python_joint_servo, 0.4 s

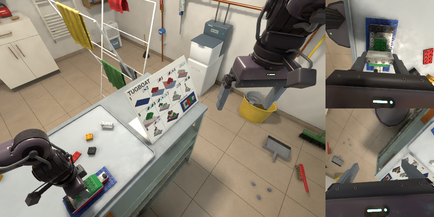R joints -14 141 40 121 -72 49 155, 386 -217 424, 0 0 -100, 0 100 0, 110. L joints 41 77 -66 128 -77 -23 89, 299 292 86, -1 1 -100, 73 69 0, 63. Torso joints 854. Base. Camera 131 -2 703, 66 -3 -75, -4 -100 0
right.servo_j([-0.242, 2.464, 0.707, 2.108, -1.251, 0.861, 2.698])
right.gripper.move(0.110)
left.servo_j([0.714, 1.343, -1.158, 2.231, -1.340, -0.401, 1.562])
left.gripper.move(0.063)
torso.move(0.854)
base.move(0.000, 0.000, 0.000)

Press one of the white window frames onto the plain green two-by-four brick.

right.servo_j([-0.241, 2.464, 0.707, 2.108, -1.252, 0.861, 2.698])
left.servo_j([0.704, 1.356, -1.160, 2.248, -1.322, -0.407, 1.562])
left.gripper.move(0.053)
